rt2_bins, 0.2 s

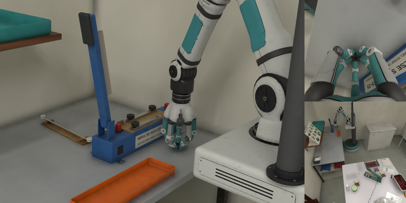R 459 -120 818, -1 0 -100, 96 -27 -1, 20, tips 0 -17 145, 17 -6 146, 11 15 146, -10 15 146, -15 -5 145. Base. Camera -454 1107 1498, 61 -72 -33, -75 -66 5

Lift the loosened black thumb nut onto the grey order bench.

0 128 128 127 128 128 128 223 128 122 130 138 122 134 134 137 133 121 135 133 120 127 132 128 128 128
